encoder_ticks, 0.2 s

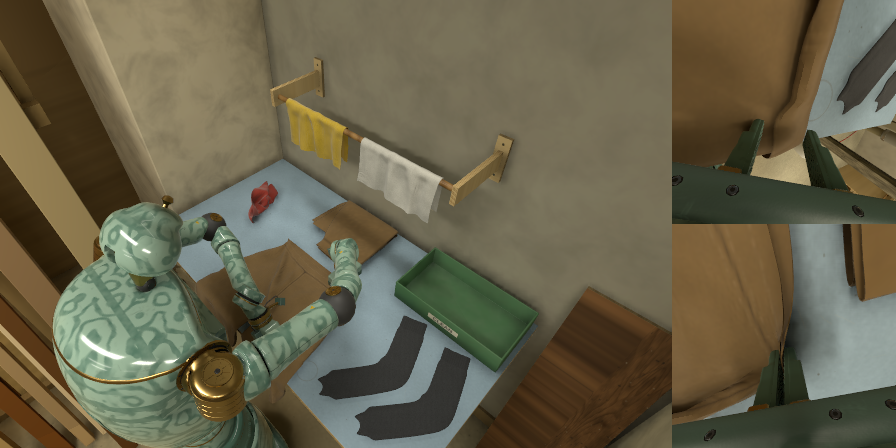R joints 89 6 -113 53 -104 80 -65, 574 -74 24, 0 -1 -100, 100 -1 0, 4. L joints 72 15 -105 118 -151 59 -82, 274 -103 35, 0 -57 -82, 0 -82 57, 45. Torso joints 350. Base. Camera 0 -649 1158, 49 52 -70, 71 -70 -2
3064,2118,767,2655,861,2953,1307,4,2862,2218,852,3389,330,2723,1111,45,350,0,0,2048

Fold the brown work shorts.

3064,2118,767,2655,860,2953,1307,6,2859,2217,850,3385,329,2720,1110,45,350,0,0,2048
